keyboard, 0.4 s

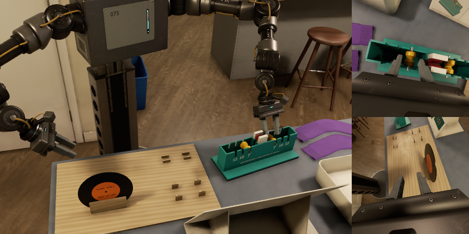R -305 732 775, 68 71 18, 25 0 -97, 34. L 405 844 1017, 21 86 -46, -92 0 -40, 43. Base. Camera 956, 2 61 79, 100 -3 0

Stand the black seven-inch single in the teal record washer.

R> d14 f22 s61 j1 L> d24 r52 w40 k4 e5 l1
